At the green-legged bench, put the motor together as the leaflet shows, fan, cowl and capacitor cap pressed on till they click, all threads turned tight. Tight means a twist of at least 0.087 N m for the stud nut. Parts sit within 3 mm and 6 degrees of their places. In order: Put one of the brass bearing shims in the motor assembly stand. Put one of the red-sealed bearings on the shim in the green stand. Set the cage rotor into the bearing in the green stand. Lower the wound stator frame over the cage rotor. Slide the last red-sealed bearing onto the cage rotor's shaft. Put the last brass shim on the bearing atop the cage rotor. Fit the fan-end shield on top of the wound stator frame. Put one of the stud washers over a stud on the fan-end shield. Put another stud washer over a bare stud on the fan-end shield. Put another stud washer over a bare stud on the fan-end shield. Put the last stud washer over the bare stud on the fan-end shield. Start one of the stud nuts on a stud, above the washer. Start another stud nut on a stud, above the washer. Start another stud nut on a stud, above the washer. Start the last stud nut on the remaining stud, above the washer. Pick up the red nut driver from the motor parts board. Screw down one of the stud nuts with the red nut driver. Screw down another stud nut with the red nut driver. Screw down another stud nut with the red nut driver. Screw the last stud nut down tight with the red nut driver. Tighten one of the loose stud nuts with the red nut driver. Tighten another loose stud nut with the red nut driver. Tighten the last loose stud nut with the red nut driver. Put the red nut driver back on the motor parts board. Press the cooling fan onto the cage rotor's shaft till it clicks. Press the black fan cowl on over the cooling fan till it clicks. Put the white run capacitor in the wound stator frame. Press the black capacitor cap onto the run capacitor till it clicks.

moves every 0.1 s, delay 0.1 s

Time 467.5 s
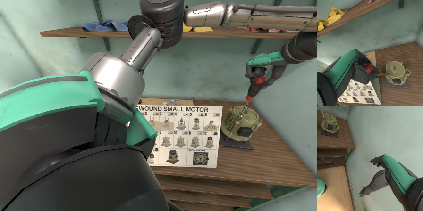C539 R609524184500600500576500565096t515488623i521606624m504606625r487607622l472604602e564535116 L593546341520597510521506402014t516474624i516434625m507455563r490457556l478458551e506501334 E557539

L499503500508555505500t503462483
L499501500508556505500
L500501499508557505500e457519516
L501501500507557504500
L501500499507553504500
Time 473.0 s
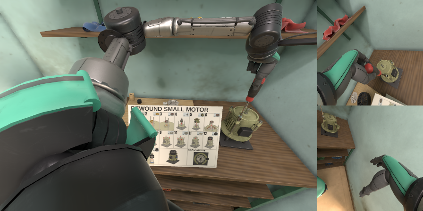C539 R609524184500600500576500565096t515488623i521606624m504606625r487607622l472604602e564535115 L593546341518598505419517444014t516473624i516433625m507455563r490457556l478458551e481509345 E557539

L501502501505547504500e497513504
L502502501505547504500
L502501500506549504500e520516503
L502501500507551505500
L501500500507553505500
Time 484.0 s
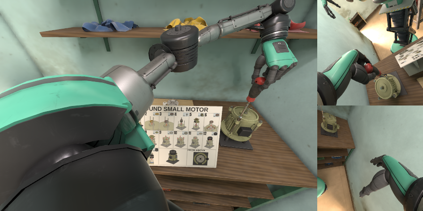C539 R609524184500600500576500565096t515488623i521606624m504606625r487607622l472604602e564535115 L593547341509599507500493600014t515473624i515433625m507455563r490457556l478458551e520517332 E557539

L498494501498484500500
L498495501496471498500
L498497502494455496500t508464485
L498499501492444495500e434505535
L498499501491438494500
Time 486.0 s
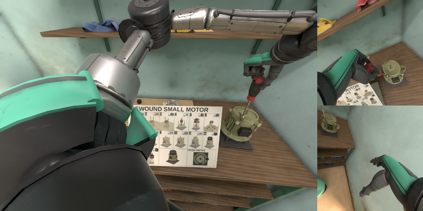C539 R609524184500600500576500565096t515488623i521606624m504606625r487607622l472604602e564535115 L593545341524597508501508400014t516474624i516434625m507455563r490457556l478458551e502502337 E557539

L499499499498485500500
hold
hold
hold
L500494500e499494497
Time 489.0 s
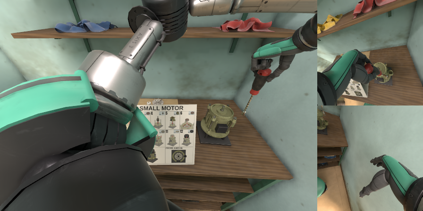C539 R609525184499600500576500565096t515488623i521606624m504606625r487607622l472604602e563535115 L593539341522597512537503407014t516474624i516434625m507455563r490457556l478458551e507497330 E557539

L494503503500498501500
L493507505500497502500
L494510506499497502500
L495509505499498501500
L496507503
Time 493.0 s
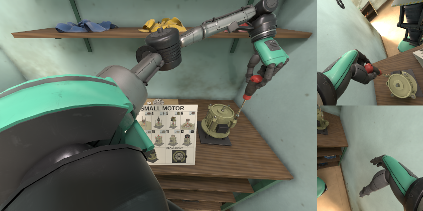C539 R609524184500600500576500565096t515488623i521606624m504606625r487607622l472604602e564535115 L591546343511599507486495599014t517474624i515434625m507455563r490457556l478458551e508519340 E557539

L499498499
hold
L498497500500498500500
Lt502463484
L500497499500497500500
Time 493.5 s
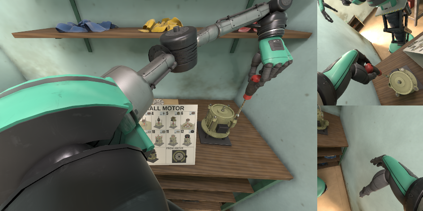C539 R609524184500600500576500565096t515488623i521606624m504606625r487607622l472604602e564535115 L591546343510599508506492599014t517474624i515434625m507455563r490457556l478458551e518517334 E557539

L501498499499494500500
L500496500497483499500e482500512
L499496501495469497500e464501522
L498497501494453496500e446505529
L497500500492443495500e435507528
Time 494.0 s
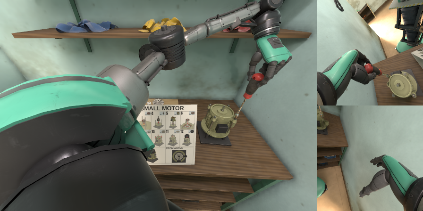C539 R609525184500600500576500565096t515488623i521606624m504606625r487607622l472604602e564535116 L591545343510599507482495598014t516474624i515434625m507455563r490457556l478458551e511517338 E557539

L498499500491438493500
L498500499490439493500e439500513
L499498498491443493500
L500499498492447494500t501463484
L501500499493450494500
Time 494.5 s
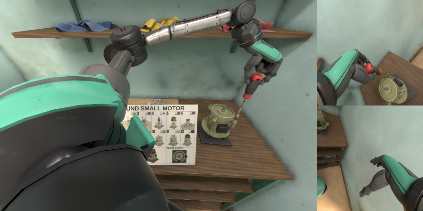C539 R609524184500600500576500565096t515488623i521606624m504606625r487607622l472604602e564535115 L591544344514599504405512527014t516474624i515434625m507455563r490457556l478458551e482518347 E557539

L500499499493451494500
L499499500493451495500e499486496
L499499500493448495500
L500499500493445495500
L501499500493441495500e537477489
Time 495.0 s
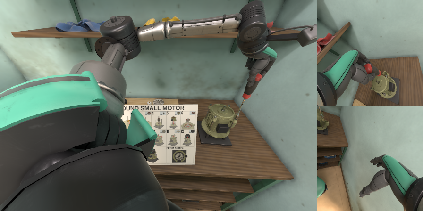C539 R609524184500600500576500565096t515488623i521606624m504606625r487607622l472604602e564535115 L591544343518598504415518451014t513473624i515434625m507455563r490457556l478458551e478513346 E557539

L501499500493438495500t506463484
L501498501492437496500e554475478
L500499500492438496500
L500498500494447496500e547488476
L499500499495459498500e535489477
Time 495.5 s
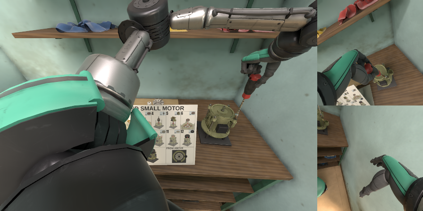C539 R609524184500600500576500565096t515488623i521606624m504606625r487607622l472604602e564535115 L591544344521597509503508400014t512473624i515434625m507455563r490457556l478458551e499503338 E557539

L499499500497475499500
hold
Lt507463484
hold
L499500500500502500500
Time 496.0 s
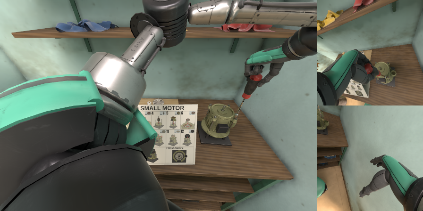C539 R609524184500600500576500565096t515488623i521606624m504606625r487607622l472604602e564535115 L591544343519597512541503409014t513473624i515434625m507455563r490457556l478458551e509500332 E557539

L499503500502511499500
L499506500504524498500e474499513
L498506501506539499500e461502519
L498505501507549502500e453507521
L499505501507555505500e451515521
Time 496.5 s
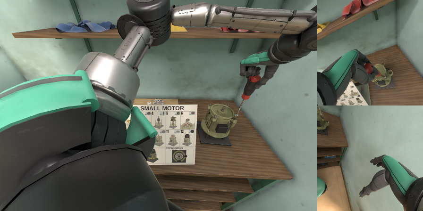C539 R609524184500600500576500565096t515488623i521606624m504606625r487607622l472604602e564535116 L591546344524597511512508401014t513473624i515434625m507455563r490457556l478458551e500500337 E557539

L500504501507557506500e452519518
L502503501508557505500e456522515
L502503501507557505500
L501503501507554505500t507463484
L501503501506550504500
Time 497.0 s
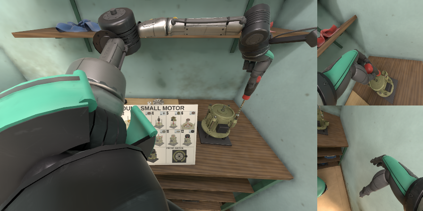C539 R609524184500600500576500565096t515488623i521606624m504606625r487607622l472604602e564535115 L591546343521598502425517436014t514474624i515434625m507455563r490457556l478458551e478509345 E557539

L501503501506548504500
L502503502506547504500
L502502502506548504500
L502502501506550505500
L502502500506553505500
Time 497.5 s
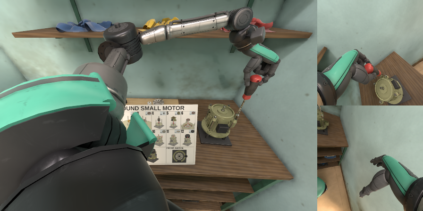C539 R609524184500600500576500565096t515488623i521606624m504606625r487607622l472604602e564535116 L591546344514599500402513516014t517474624i515434625m507455563r490457556l478458551e479516347 E557539

L502502499507556505500e550502492
L502500499507557505500
L501499499508557506500
L501499498508555506500t503462484
L500499498507547505500
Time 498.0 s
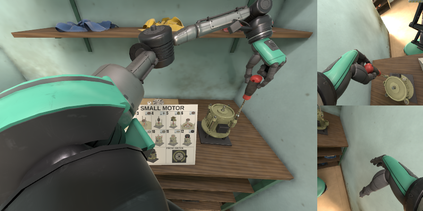C539 R609524184500600500576500565096t515488623i521606624m504606625r487607622l472604602e564535115 L591546344507600506466497594014t517474624i515434625m507455563r490457556l478458551e504517342 E557539

L500499498505535504500
L499497499
L498496500500501502500e505494494
L498494501498484500500
L498495501496471498500
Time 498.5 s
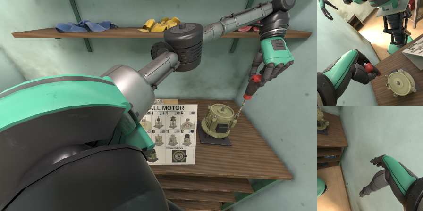C539 R609524184500600500576500565096t515488623i521606624m504606625r487607622l472604602e564535116 L591546343505600508501492600014t516474624i515434625m507455563r490457556l478458551e520516332 E557539

L498497501494455496500
L499499501492444494500e432504533
L498499501491438493500
L498499499490438493500t502463484
L498498498491442493500e444495508
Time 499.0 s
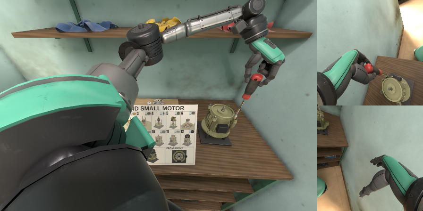C539 R609524184500600500576500565096t515488623i521606624m504606625r487607622l472604602e564535115 L591545344508600502425504566014t516474624i515434625m507455563r490457556l478458551e495516344 E557539

L499498498492446494500
L499499499492450494500
L500499499493452494500
L500499500494453495500e491486496
L499499500494452495500
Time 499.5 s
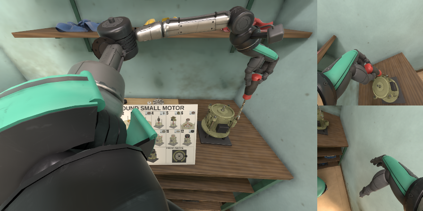C539 R609524184500600500576500565096t515488623i521606624m504606625r487607622l472604602e564535116 L591545344516599499402516488014t514474624i515434625m507455563r490457556l478458551e475513346 E557539

L499499500494450495500
L500499500493446495500
L501498499493442495500e539477487
L500498499492438495500
L500498500492437495500e556479477
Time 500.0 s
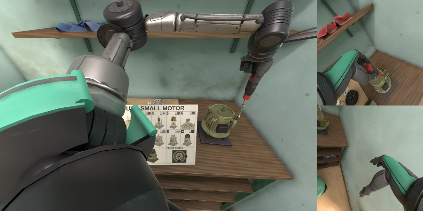C539 R609524184500600500576500565096t515488623i521606624m504606625r487607622l472604602e564535115 L591545343524597503451515414014t514474624i515434625m507455563r490457556l478458551e484505343 E557539

L500499499493442496500
L500499499494452497500
L500500499496467498500
L500499499498484499500
hold
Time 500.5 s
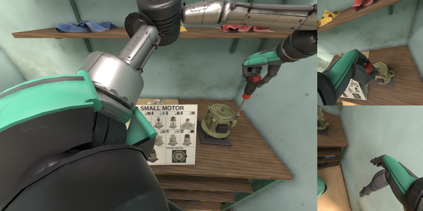C539 R609524184500600500576500565096t515488623i521606624m504606625r487607622l472604602e564535115 L590545343524596513539503408014t514474624i515434625m507455563r490457556l478458551e505499334 E557539

L498499500500499501500
L499499500
hold
hold
hold
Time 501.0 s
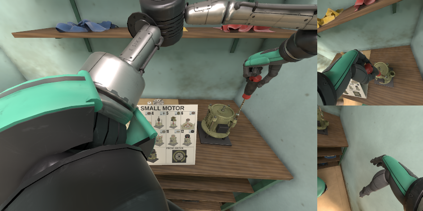C539 R609524184500600500576500565096t515488623i521606624m504606625r487607622l472604602e564535115 L590545343523596513541503409014t514474624i515434625m507455563r490457556l478458551e507500333 E557539

Lt505463484
hold
L500499500
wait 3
L500503500502512500500e488498505
L499505501504526501500
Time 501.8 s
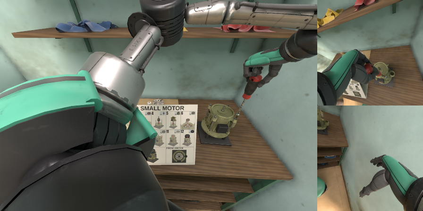C539 R609524184500600500576500565096t515488623i521606624m504606625r487607622l472604602e564535115 L591545343523596513541503409014t514474624i515434625m507455563r490457556l478458551e507500333 E557539

L498505501505541503500
L498505501506550505500e456509520
L500505501508555505500e452514520
L501505502508556505500e453519518
L502505501508557505500e457523515
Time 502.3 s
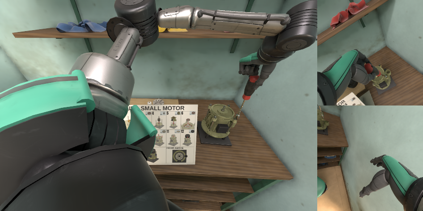C539 R609524184500600500576500565096t515488623i521606624m504606625r487607622l472604602e565535116 L591546344524597506473513405014t514474624i515434625m507455563r490457556l478458551e490502341 E557539

L502505501507557505500t506463484e465523511
L502504501507553505500e476521508
L501504502506549504500e488517506
L502504502506548504500
L502503502506548504500
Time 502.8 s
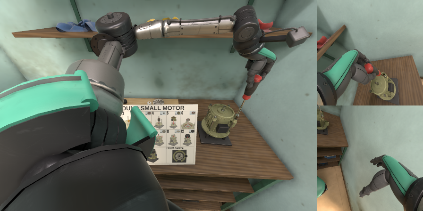C539 R609524184500600500576500565096t515488623i521606624m504606625r487607622l472604602e565535116 L591546343518598500407517468014t515474624i515434625m507455563r490457556l478458551e475511346 E557539

L502503501506548504500
L502503500506551505500
L502503500507553505500
L502503500507556506500
L502503500507557506500
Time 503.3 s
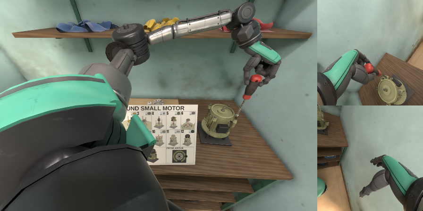C539 R609524184500600500576500565096t515488623i521606624m504606625r487607622l472604602e564535115 L591546344510599501415508552014t515474624i515434625m507455563r490457556l478458551e487517347 E557539

L502503499507557506500e567496476
L502503498507555506500
L501503498507546505500
L501502498505534504500
L500501500502516503500
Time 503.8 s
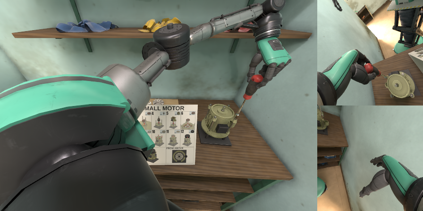C539 R609524184500600500576500565096t515488623i521606624m504606625r487607622l472604602e564535116 L591546343506599508491493599014t515474624i515434625m507455563r490457556l478458551e516516335 E557539

L499499501499499502500
L498497502497483500500
L499496501496470498500e464501524
L498497501494455496500e444501532
L498498500492444494500
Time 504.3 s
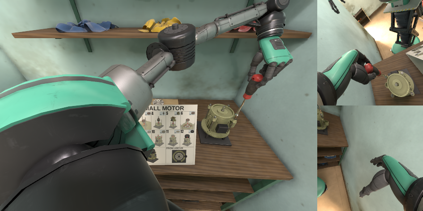C539 R609524184500600500576500565096t515488623i521606624m504606625r487607622l472604602e564535115 L591545343505600507483494598014t515474624i515434625m507455563r490457556l478458551e515516336 E557539

L497499499490438493500e428504527
L498499499490438493500
L498499499491442493500
L499499499492447494500e460494503
L500499499492450494500
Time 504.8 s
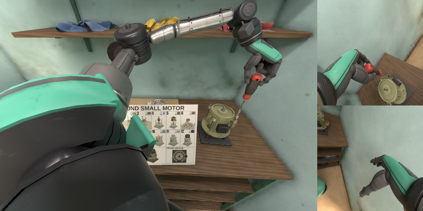C539 R609524184500600500576500565096t515488623i521606624m504606625r487607622l472604602e565535115 L591545344511599500408510538014t515474624i515434625m507455563r490457556l478458551e484516347 E557539

L500499499493452495500
L499500499494453495500e492485495
L499499499494452495500
L499499500493450495500
L500498500493446495500e527478491
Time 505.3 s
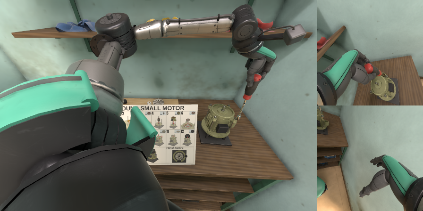C539 R609524184500600500576500565096t515488623i521606624m504606625r487607622l472604602e564535115 L591545344520598500413517455014t515474624i515434625m507455563r490457556l478458551e475510345 E557539

L500499500492441496500
L500498500492438495500e551474481
L500500499492437495500t503463484
L501499499493443496500
L500499499494453498500e544494479
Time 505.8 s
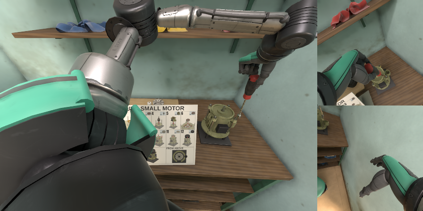C539 R609524184500600500576500565096t515488623i521606624m504606625r487607622l472604602e564535115 L591545344526596507494509401014t515474624i515434625m507455563r490457556l478458551e494500339 E557539

L500499499496468499500
L499499499
hold
hold
hold
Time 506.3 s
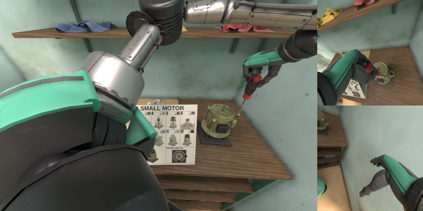C539 R609524184500600500576500565096t515488623i521606624m504606625r487607622l472604602e564535115 L591545343524596513541502409014t514474624i515434625m507455563r490457556l478458551e506499333 E557539

L500502500502511502500
L500504500504525504500
L500504501506540504500e466503516
L499503501506550504500e455506519
L498503501507555505500
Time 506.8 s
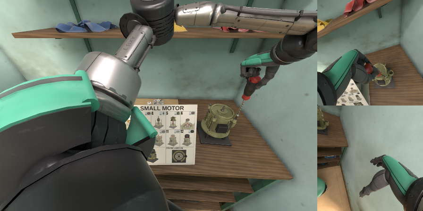C539 R609524184500600500576500565096t515488623i521606624m504606625r487607622l472604602e564535115 L591546343523597511519507402014t514474624i515434625m507455563r490457556l478458551e499500336 E557539

L499502500508556505500
L501502500508557505500e457522515
L502502500507556505500
L502502500506553504500
L502501501506550504500
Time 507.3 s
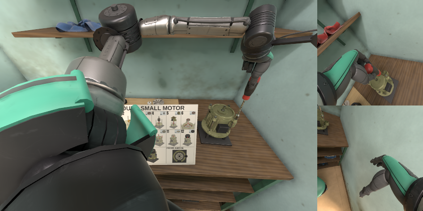C539 R609524184500600500576500565096t515488623i521606624m504606625r487607622l472604602e565535115 L591546343520598503424517438014t514474624i515434625m507455563r490457556l478458551e478508344 E557539

L501500501506547504500e497512504
L501500501506546503500
L501500500505546504500
L501499500506549505500
L501499500506553505500
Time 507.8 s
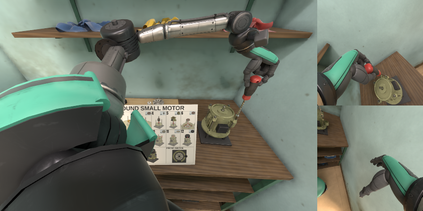C539 R609524184500600500576500565096t515488623i521606624m504606625r487607622l472604602e564535115 L591546344514599501402514516014t514474624i515434625m507455563r490457556l478458551e478515347 E557539

L502499499507555505500
L502499499507556505500
L501499499508557505500e563494477
L500499499508555506500
L500498498507547505500
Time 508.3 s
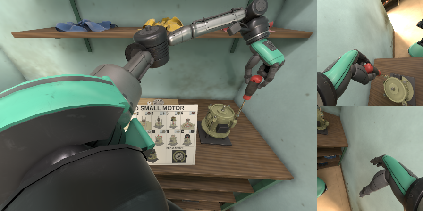C539 R609524184500600500576500565096t515488623i521606624m504606625r487607622l472604602e564535115 L591547344508600504456500590014t514474624i515434625m507455563r490457556l478458551e503517342 E557539

L500498498505535504500
L499497499
L499495500501500501500
L498494501499484500500
L498494501496471498500e467499522
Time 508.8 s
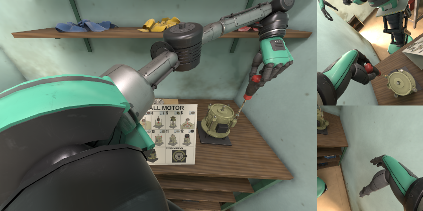C539 R609524184500600500576500565096t515488623i521606624m504606625r487607622l472604602e564535116 L591546343507599508503492600014t514474624i515434625m507455563r490457556l478458551e519515332 E557539

L498497501494456496500e447502532
L499499501492444495500
L498499500491438494500e429503526
L498499500491438493500
L498499499491443493500e445494508
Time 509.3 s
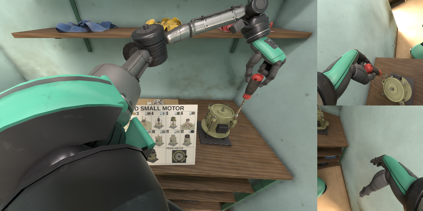C539 R609524184500600500576500565096t515488623i521606624m504606625r487607622l472604602e564535115 L591545344507600504440501580014t514474624i515434625m507455563r490457556l478458551e495517345 E557539

L499499498492448494500t505463484e456485500
L499499499493451494500
L499500499493452495500
L500499500494453495500
L500500500494453495500
